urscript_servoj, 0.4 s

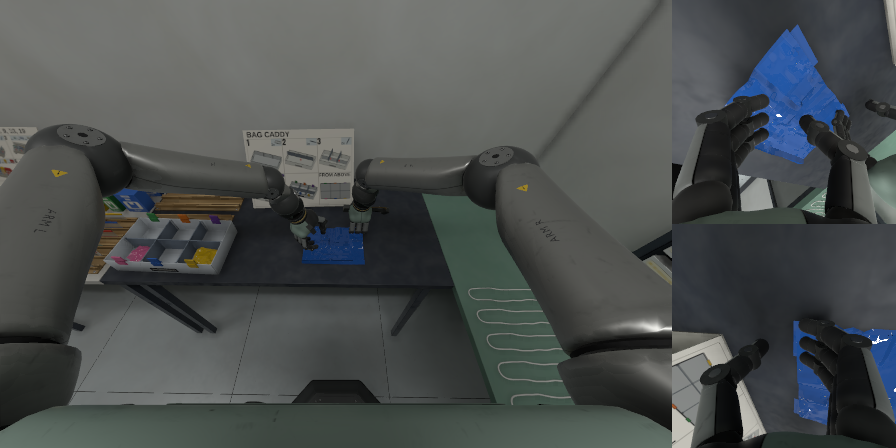R joints 91 8 -123 63 -50 0 -30, 703 -79 785, 31 2 -95, -95 1 -31, 35, tips 0 -27 145, 23 25 146, 0 26 147, -23 26 147. L joints 98 23 -126 90 -36 3 -71, 614 67 811, 21 -29 -93, 61 -70 36, 35, tips 0 28 145, 23 -25 146, 0 -25 147, -23 -25 146. Torso joints 707. Base. Head 0 49. Camera 135 0 1430, 66 0 -76, 0 -100 0
servoj([1.5825, 0.1461, -2.1421, 1.0998, -0.8717, -0.0062, -0.5257]) # right
rq_move(184) # right
set_thumb([0.000, -0.027, 0.145]) # right
set_index([0.023, 0.025, 0.146]) # right
set_middle([0.000, 0.026, 0.147]) # right
set_ring([-0.023, 0.026, 0.147]) # right
servoj([1.7165, 0.4087, -2.2074, 1.5687, -0.6322, 0.0461, -1.2425]) # left
rq_move(184) # left
set_thumb([0.000, 0.028, 0.145]) # left
set_index([0.023, -0.025, 0.146]) # left
set_middle([0.000, -0.025, 0.147]) # left
set_ring([-0.023, -0.025, 0.146]) # left
set_torso([0.707])
set_base([0.000, 0.000, 0.0000])
set_head([0.0003, 0.8516])

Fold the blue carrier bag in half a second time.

servoj([1.5770, 0.1434, -2.1439, 1.0919, -0.8679, -0.0060, -0.5291]) # right
set_thumb([0.000, -0.028, 0.145]) # right
set_index([0.023, 0.026, 0.146]) # right
set_ring([-0.023, 0.026, 0.146]) # right
servoj([1.6801, 0.4057, -2.2011, 1.4285, -0.5732, 0.2115, -1.5984]) # left
set_index([0.023, -0.026, 0.147]) # left
set_middle([0.000, -0.026, 0.147]) # left
set_ring([-0.023, -0.025, 0.147]) # left
